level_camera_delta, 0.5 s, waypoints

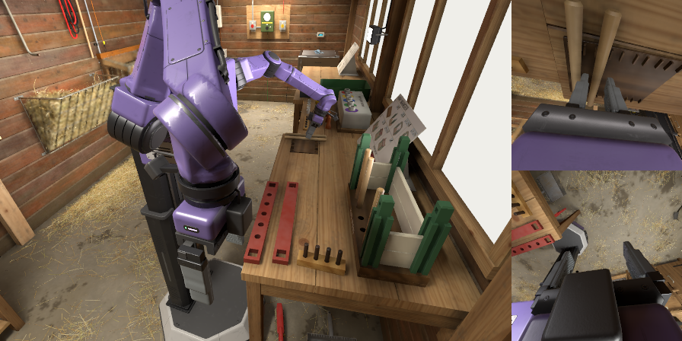R -56 310 254, 0 100 0, -34 0 -94, 94. L 272 598 1312, -33 94 6, -19 0 -98, 32. Base. Camera 638, -1 53 85, 100 2 0

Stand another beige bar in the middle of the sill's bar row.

R500500500 L496516501500500500468 B500500500
